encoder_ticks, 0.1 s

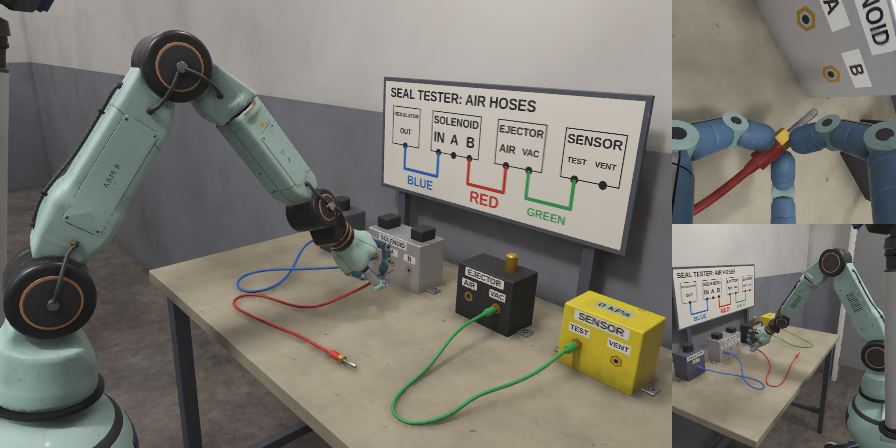R joints 8 18 116 -32 -10 87, 575 -63 909, 69 -2 -72, 34 -87 35, 13, tips 0 -16 132, 11 7 132, -13 6 132. Torso joints 196. Base. Camera -160 -843 1388, 59 75 -32, 79 -62 0
2137,2256,3370,1689,1931,3038,13,0,-16,132,11,7,132,-13,6,132,196,0,0,2048

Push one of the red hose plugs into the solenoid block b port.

2134,2292,3322,1624,1938,3098,0,0,-11,129,9,5,131,-8,1,128,196,0,0,2048
